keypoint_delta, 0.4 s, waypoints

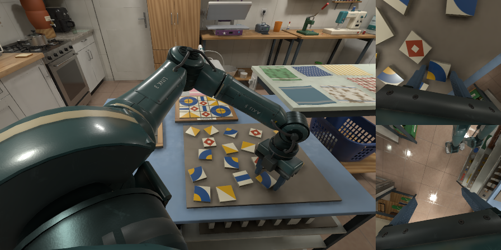R 437 163 -239, 0 100 0, -58 0 82, 110. L 252 468 327, -1 100 1, 53 1 -85, 60. Base. Head 55 38. Camera 1404, 0 61 79, 100 0 0

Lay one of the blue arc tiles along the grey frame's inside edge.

R500500500 L500500500490500517510500483 B500500500 E500500
